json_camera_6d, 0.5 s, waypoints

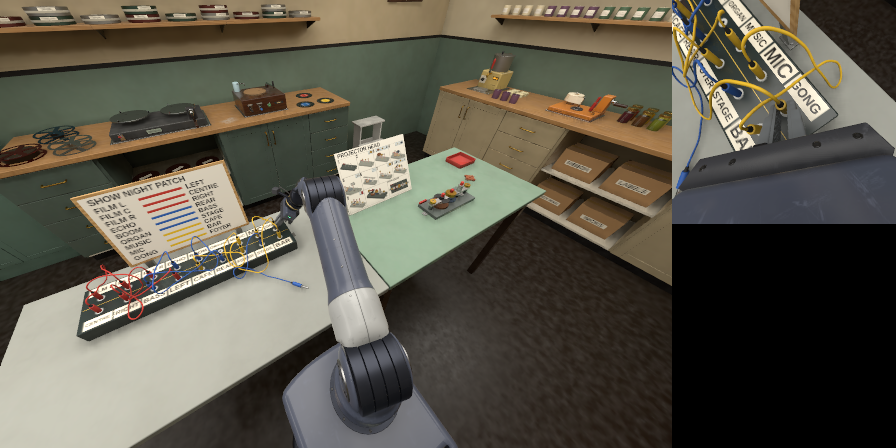R -257 1 960, -64 61 46, -16 -70 70, 12. Base. Head -31 45. Camera 762, 0 -71 -71
{"arm": {"position": [-0.257, 0.001, 0.960], "rotation": [-0.751, -0.373, -0.545, -0.161, -0.697, 0.699], "gripper": 0.012}, "base": [0.000, 0.000, 0.000], "head": [-0.549, 0.787]}

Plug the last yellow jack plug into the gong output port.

{"arm": {"position": [-0.257, 0.015, 0.974], "rotation": [-0.758, -0.368, -0.538, -0.159, -0.696, 0.700], "gripper": 0.000}, "base": [0.000, 0.000, 0.000], "head": [-0.548, 0.788]}
